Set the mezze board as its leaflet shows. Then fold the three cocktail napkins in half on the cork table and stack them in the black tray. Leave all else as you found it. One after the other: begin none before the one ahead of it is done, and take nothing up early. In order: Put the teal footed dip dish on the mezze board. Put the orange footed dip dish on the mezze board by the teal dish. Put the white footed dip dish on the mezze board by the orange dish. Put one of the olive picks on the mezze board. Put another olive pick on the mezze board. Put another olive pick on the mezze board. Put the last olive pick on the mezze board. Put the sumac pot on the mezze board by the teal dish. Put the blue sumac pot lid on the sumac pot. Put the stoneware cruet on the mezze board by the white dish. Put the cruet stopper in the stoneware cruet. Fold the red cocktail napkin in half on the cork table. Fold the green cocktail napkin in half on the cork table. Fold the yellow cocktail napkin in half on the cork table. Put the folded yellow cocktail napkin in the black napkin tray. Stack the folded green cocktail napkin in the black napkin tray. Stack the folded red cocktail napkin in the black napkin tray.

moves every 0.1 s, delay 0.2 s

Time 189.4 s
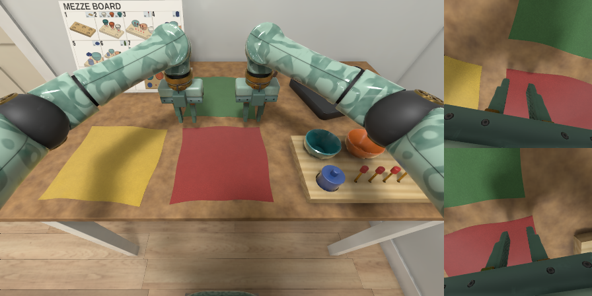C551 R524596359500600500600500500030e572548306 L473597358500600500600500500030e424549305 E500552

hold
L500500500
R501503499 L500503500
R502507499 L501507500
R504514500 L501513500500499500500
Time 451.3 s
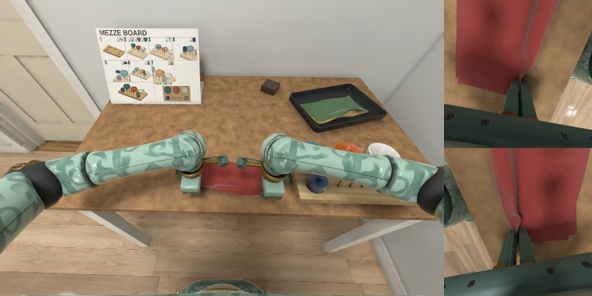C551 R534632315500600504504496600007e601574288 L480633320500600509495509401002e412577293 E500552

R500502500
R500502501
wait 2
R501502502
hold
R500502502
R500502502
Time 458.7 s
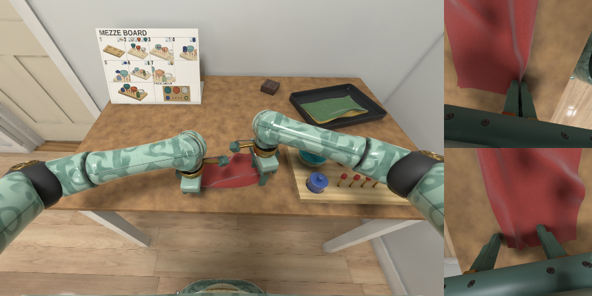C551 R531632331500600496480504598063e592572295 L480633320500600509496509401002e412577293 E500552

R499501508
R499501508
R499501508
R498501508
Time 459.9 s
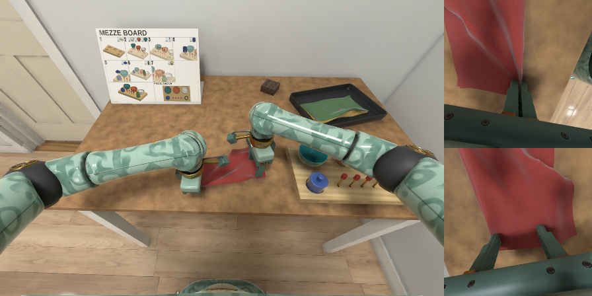C551 R529632339500600495480505598063e586571297 L480633320500600509496509401002e412577293 E500552

R500499500501500500497
R500498500
R501495498501500500497
R501493496502500500500e505501497
R501494493503500500497
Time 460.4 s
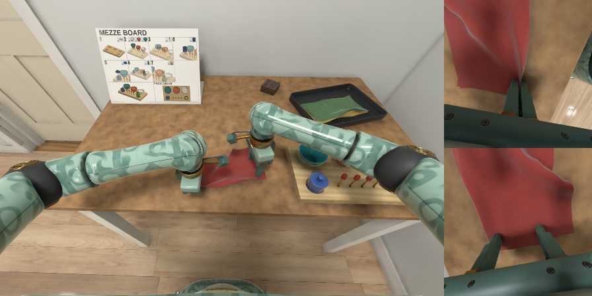C551 R529631338500600496480504598057e587571297 L480633320500600509496509400002e412577292 E500552

R501496490503500501500
R501498489503500501497
R501498489
R501498488502500500497
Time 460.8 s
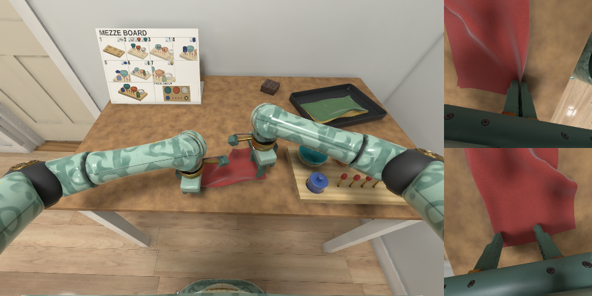C551 R530629335500600501480499598051e590571296 L480633320500600509495509401002e412577292 E500552

R502499489503500500500
R502500490503500501497
R501501492502500501500
R501502494501500501497
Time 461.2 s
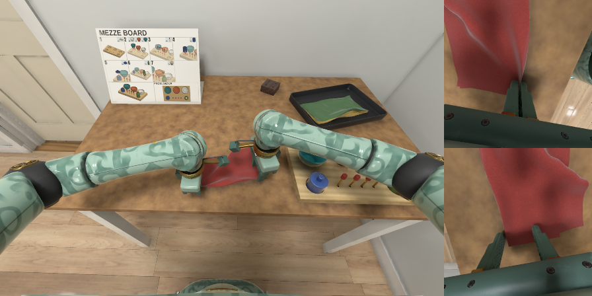C551 R530629331499600505480495598045e593572294 L480633320500600509495509401002e412577292 E500552

R500502496501500500500
R500501498501500500497
hold
hold
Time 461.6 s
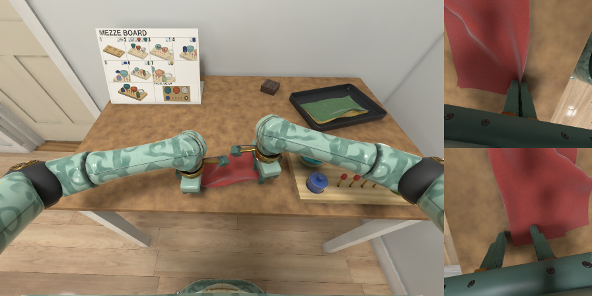C551 R531629329499600507480493598039e595573292 L480633320500600509496509401002e412577292 E500552

hold
R500500501499500500505
hold
R501500502499500499500
R501501502498500499500
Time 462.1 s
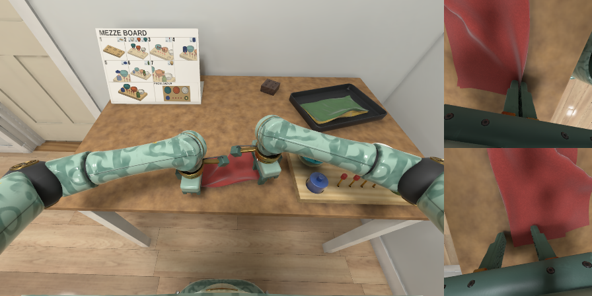C551 R531630329498600506480494598044e595573292 L480633320500600509496509401002e412577292 E500552

R500503502
R500504501498500500500
R500505501
R500505501
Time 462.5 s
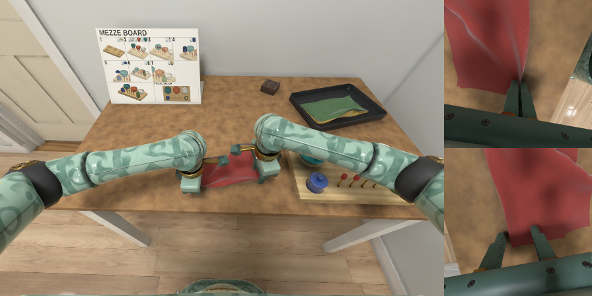C551 R531631330499600504480496598044e594573292 L480633320500600509496509401002e412577292 E500552

R500504500
R500502499
hold
hold
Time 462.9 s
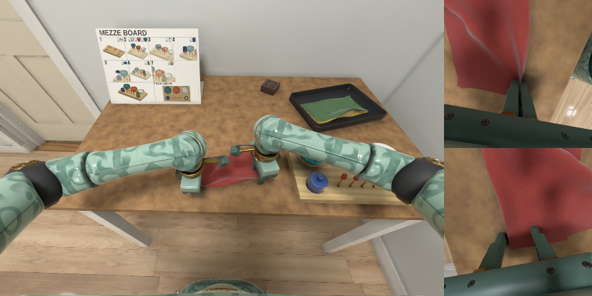C551 R531632330499600503480497598044e594574292 L480633320500600509495509401002e412577292 E500552

R500501500
hold
R500501500500500500497
R500501499
R501501499500500500497
hold
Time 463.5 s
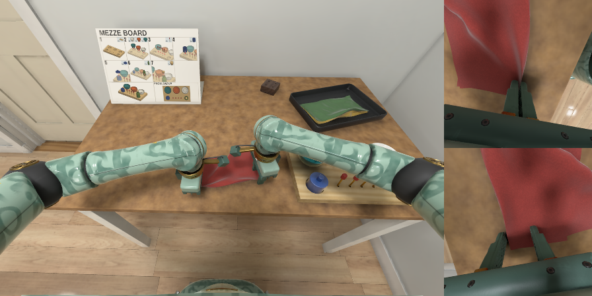C551 R531633330499600504480496598041e594574292 L480633320500600509496509401002e412577292 E500552

R500501499500500500497
hold
R500501499500500500497
hold
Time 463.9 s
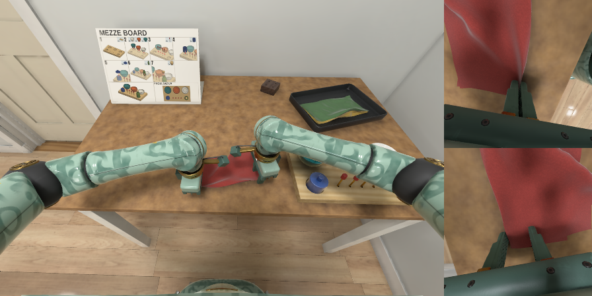C551 R531633330499600504480496598036e594574292 L480633320500600509495509401002e412577292 E500552

R500501499499500500497
hold
R500501500500500500497
hold
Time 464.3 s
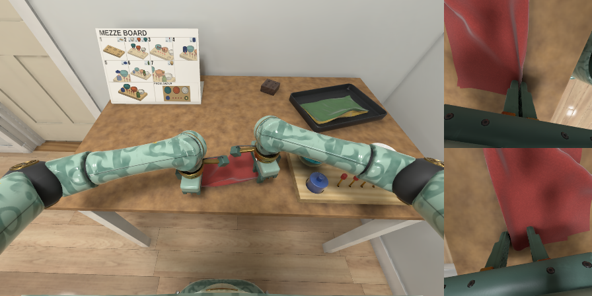C551 R531632330499600503480496598031e594574292 L480633320500600509495509401002e412577293 E500552

R501501499500500500497
hold
R501501499499500500497
R500501500
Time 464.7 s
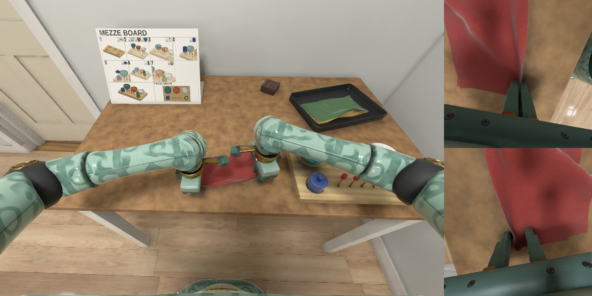C551 R531632330499600504480496598026e594574292 L480633320500600509496509401002e412577292 E500552

R500501500500500500497
hold
R501501499500500500497
hold
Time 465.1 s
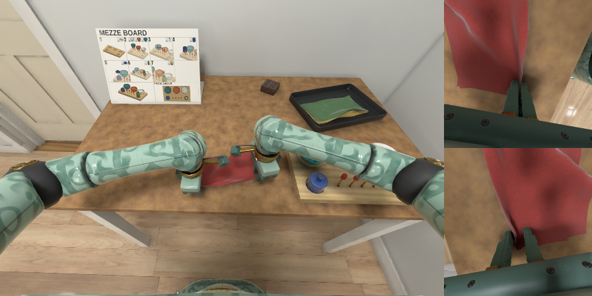C551 R531632330499600504480496598021e594574292 L480633320500600509496509401002e412577292 E500552

R500501499499500499497
hold
R500501500500500500497
hold
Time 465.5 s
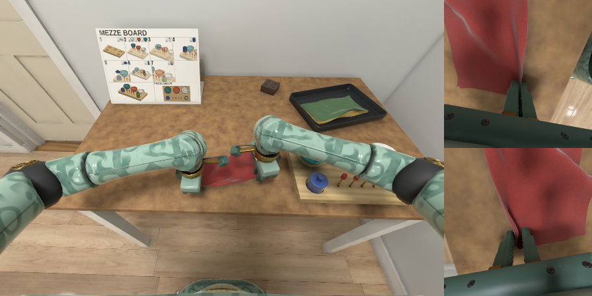C551 R531632330499600503480497598015e594574292 L480633320500600509496509401002e412577292 E500552

R501501499500500500497
hold
R501501499500500500497
hold
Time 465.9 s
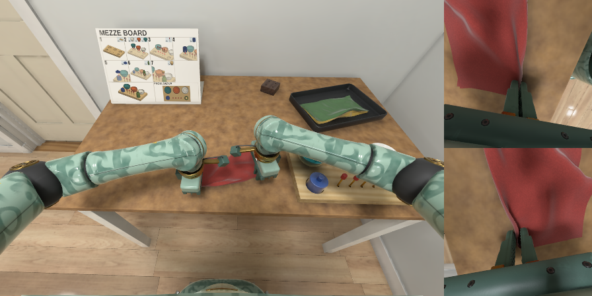C551 R531632330499600504480496598011e594574292 L480633320500600509496509401002e412577292 E500552

R500501501500500500497
hold
R501502501
R501502500
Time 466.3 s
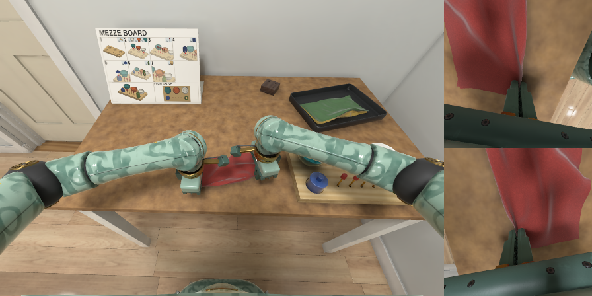C551 R531632330499600504480496598003e594574292 L480633320500600509496509401002e412577293 E500552

hold
R501502500500500499507
R501502499
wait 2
R501501499
hold
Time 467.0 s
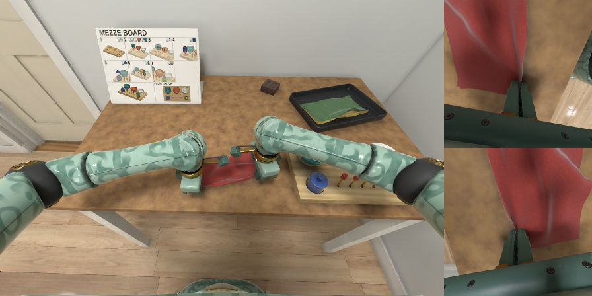C551 R531632329499600504480496598003e594574292 L480633320500600509496509401002e412577292 E500552

R501501499
R501501499
R501501498
hold
hold
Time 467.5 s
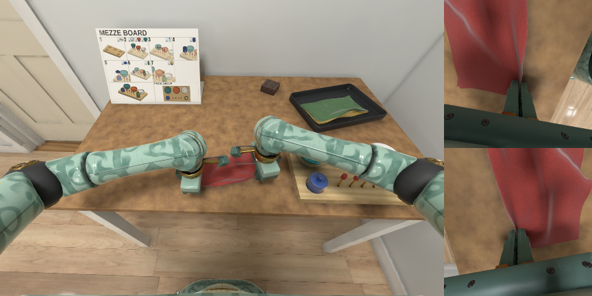C551 R531632329499600504480496598003e594574292 L480633320500600509496509401002e412577292 E500552

R501501499
R501501498
hold
hold
hold
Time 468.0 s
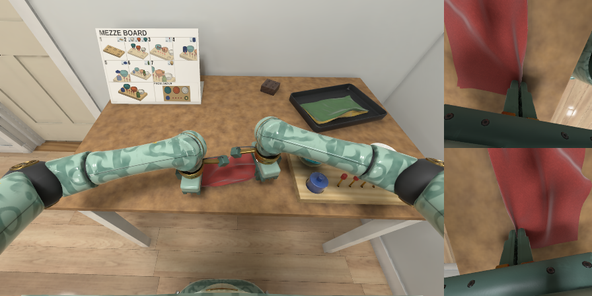C551 R531632329499600504480496598002e595574292 L480633320500600509496509401002e412577292 E500552

R501501498
hold
R501501498
hold
R501501498
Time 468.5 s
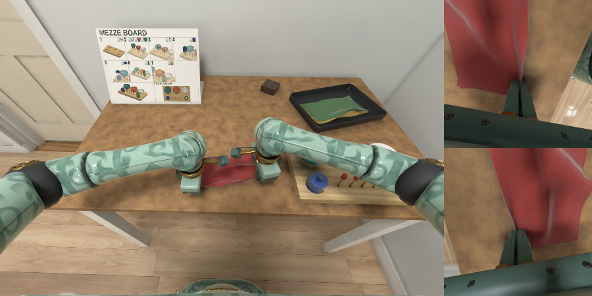C551 R531632328499600504480496598002e595574292 L480633320500600509496509401002e412577292 E500552

hold
R501501498
hold
R501500498
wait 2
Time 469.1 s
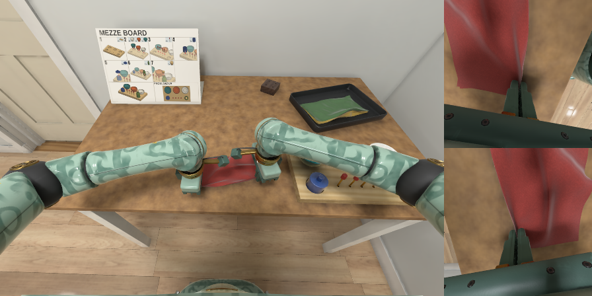C551 R531632328499600504480496598002e595574291 L480633320500600509496509401002e412577292 E500552

R501501499
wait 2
R501499499500501500506 L500499500500499500506
R500497499 L500497500
R500493501 L500493501
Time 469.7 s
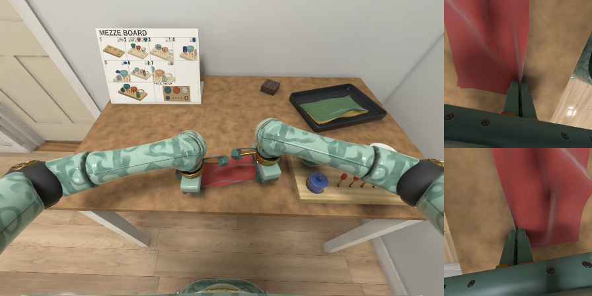C551 R531632327499600504480496598002e595574291 L480633320500600509496509400002e412577292 E500552

R500490502501500500500 L499491502500499500500
R500488503502501500500 L499488503500498500500
R500486505503501500500 L499486504501497500500
R499483508503501501500 L499483507502496500500
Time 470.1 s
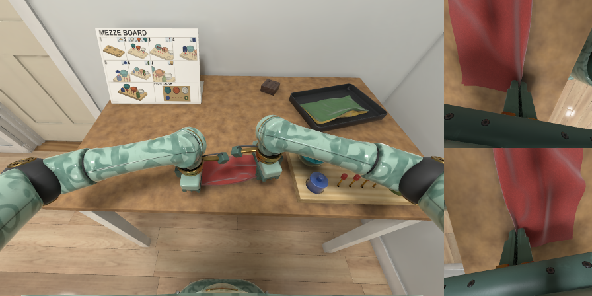C551 R531629328499600505480495598002e596572292 L480630321500600509497509400002e412575293 E500552

R499481511504502501500 L498482510502496500500
R499480512504502500500 L498481512502495501500
R499480512504502500500 L498480512503494501500
R498480513504501501500 L498479512503494500500
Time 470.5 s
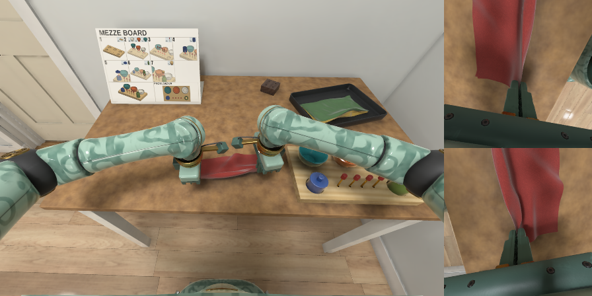C551 R531622331498600510483490598002e596569293 L479623324500599512503512401002e411571295 E500552

R498480513504501501500 L497479512503495500500
R499480513504502500500 L497480513503495501500
R499480514505502500500 L497480513503496501500
R499480514505501500500 L497480514504498501500e501491504
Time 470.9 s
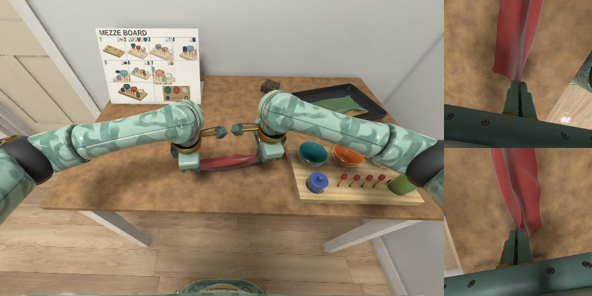C551 R530614337497599515485485598002e596565296 L478614329498599516511516402002e411566298 E500552

R499480515504500501500 L497480514504499501500
R499481515504500501500 L497481515505500501500
R499481516505500500500 L497481515505500501500
R499481516505500500500 L497481516505500501500
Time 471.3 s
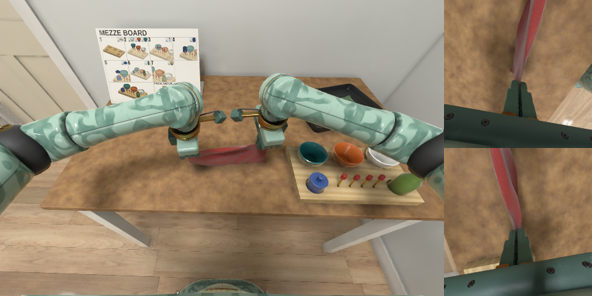C551 R530606343496598521486479597002e595561298 L478606335497598521514521403002e412561301 E500552

R499481516505500500500 L497481516504500500500
R500482516504500500500 L497482516504500500500
R500482517504500500500 L497482517505500501500
R501482518505500500500 L498482518505500502500
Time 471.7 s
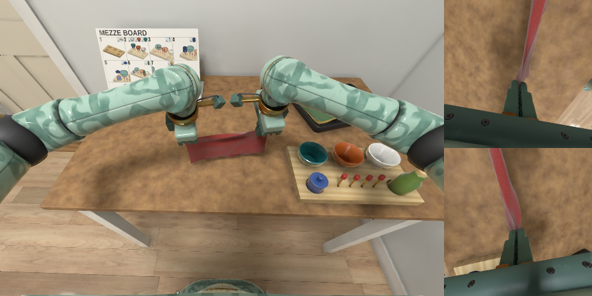C551 R529598350496596527486472595002e594557300 L477598342497596527514527405002e412557302 E500552

R501483518506500500500 L499482518505500501500
R501484519505500501500e495498503 L499483518505500501500
R501484519505501501500e495498503 L499483518505500501500
R501484518505501500500e495496503 L499484518505500501500
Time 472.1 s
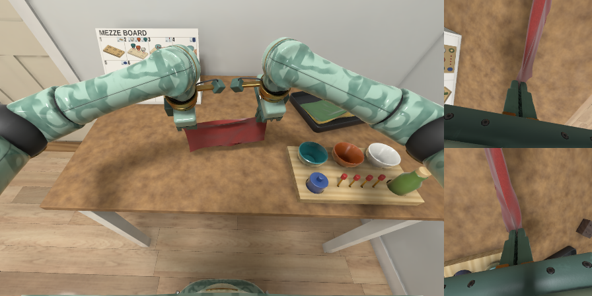C551 R529591357495594534486466593002e592554302 L476591350496594533513534407002e413553304 E500552

R501485517505500500500 L499485517505500501500
R501487515504500500500 L500486515504500501500
R501488514504500500500 L500488513503500501500
R502490511 L499491511503500501500
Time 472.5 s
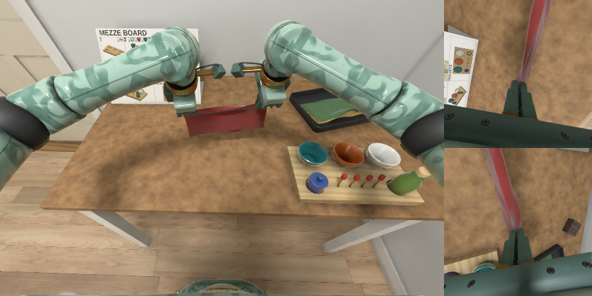C551 R529584364494592539487460591002e590553303 L476585357494592539513540409002e415550305 E500552

R501492508502500500500 L499492509503500500500
R501494506502500500500 L499494506
R501496504 L499496504
hold
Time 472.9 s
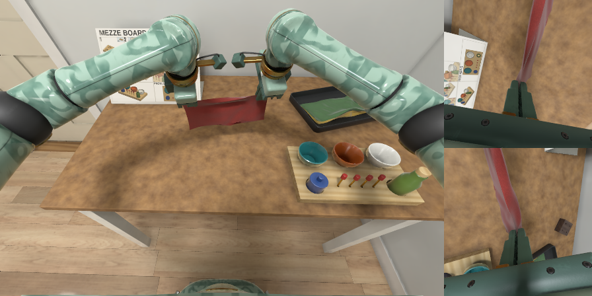C551 R529580369493590542487457589002e588551304 L476581361494590543513543411002e417548306 E500552

L499499500501500501500
R501500500
hold
hold
